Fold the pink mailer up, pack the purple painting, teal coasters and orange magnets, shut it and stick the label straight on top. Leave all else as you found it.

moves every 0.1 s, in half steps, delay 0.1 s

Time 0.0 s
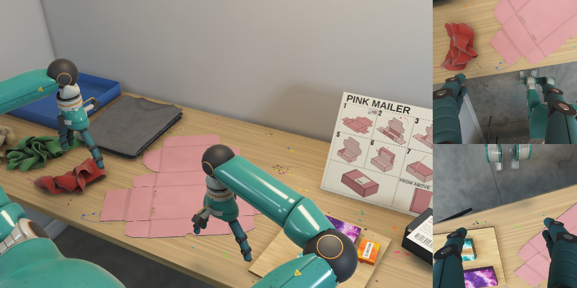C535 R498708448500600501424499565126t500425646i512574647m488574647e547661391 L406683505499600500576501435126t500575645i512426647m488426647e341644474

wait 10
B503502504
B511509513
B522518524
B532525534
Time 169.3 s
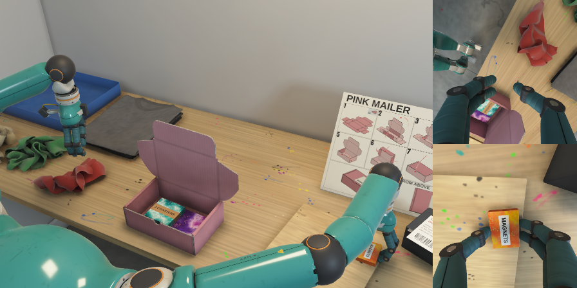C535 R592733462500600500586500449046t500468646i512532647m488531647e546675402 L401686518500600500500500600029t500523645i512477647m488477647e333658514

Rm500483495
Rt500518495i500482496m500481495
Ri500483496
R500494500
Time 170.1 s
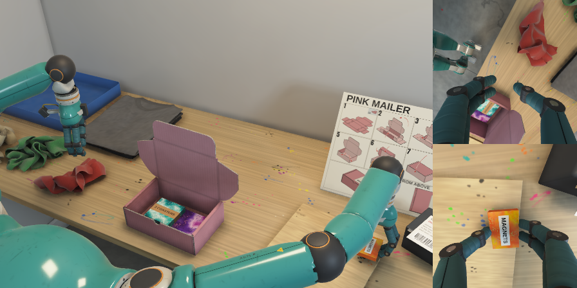C535 R592727462500600500586500449042t500470645i512529647m488529647e545674403 L401686518500600500500500600029t500523645i512477647m488477647e333658514

R473434501500490500500
R446448502500482500500
R417468503500472500500
R396484504500466500500e500482446
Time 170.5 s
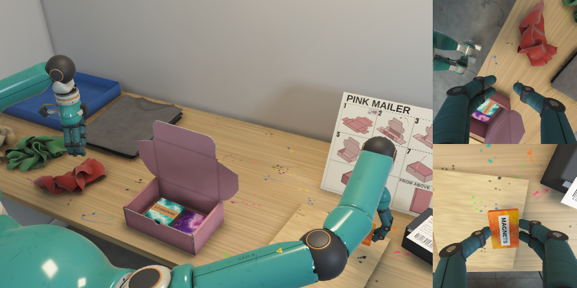C535 R583714462500600500591500458042t500470645i512529647m488529647e545669400 L401686518500600500500500600029t500523645i512477647m488477647e333658514

R387490504500462500500e499480458
R383492504499462502500
R383492504499462502500
R383492506499462502500
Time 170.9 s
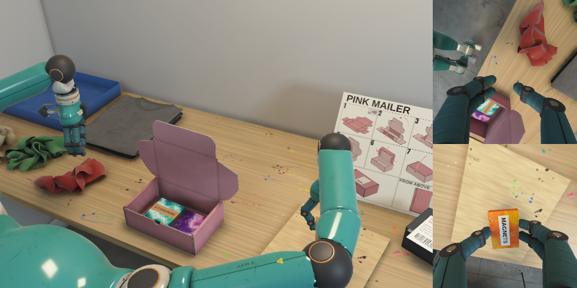C535 R559712463501600500599499485042t500470645i512529647m488529647e545665390 L401686518500600500500500600029t500523645i512477647m488477647e333658514

R384492507499460502500
R383492506499460502500
R383492506499460502500
R383492504499462502500
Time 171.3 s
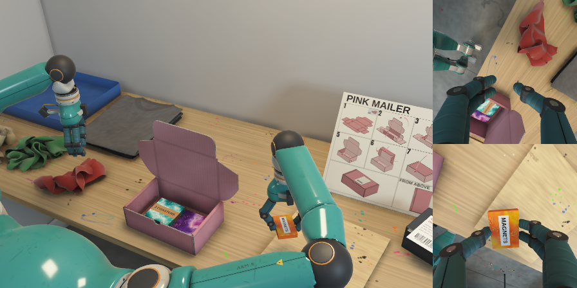C535 R534710464501600500599499514042t500470645i512529647m488529647e544664389 L401686518500600500500500600029t500523645i512477647m488477647e333658514

R385492505499462502500e495488536
R384492507499462502500e492484547
R386494509499462502500e490484555
R392496517499460502500e486490571
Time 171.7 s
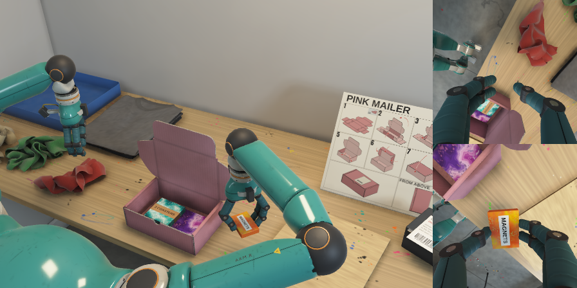C535 R508708465501600500591499541042t500470645i512529647m488529647e543662397 L401686517500600500500500600029t500523645i512477647m488477647e333658514

R402498534499458502500e480494586
R414500552499458502500
R423504565499456502500
R430506571499456502500
